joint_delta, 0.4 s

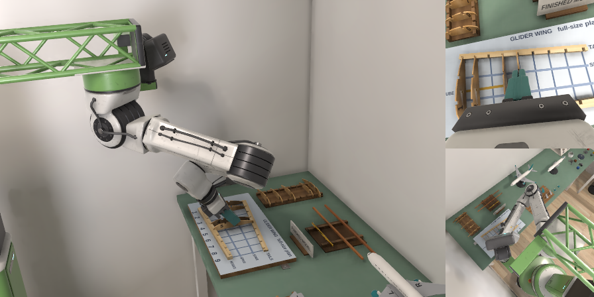R joints 45 82 -128 141 -162 86 111, 649 51 47, 61 0 -79, 0 -100 0, 2. Torso joints 445. Base. Camera 282 -1172 841, 25 89 -39, 96 -29 -5

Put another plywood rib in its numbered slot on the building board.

R498498495488504487500498 B500500500
